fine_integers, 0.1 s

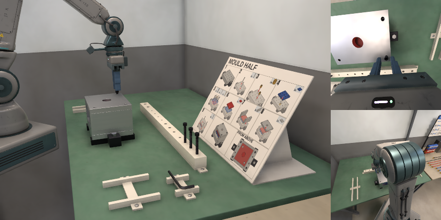R 384 -234 1007, -1 -1 -100, 65 76 -2, 27. Base. Camera -532 -1006 1263, 82 50 -29, 51 -86 -3
38406,-23355,100680,-10835,-29423,272,2675,0,0,0

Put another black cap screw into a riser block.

37488,-25975,103674,-10837,-29418,271,2675,-2,-1,-4
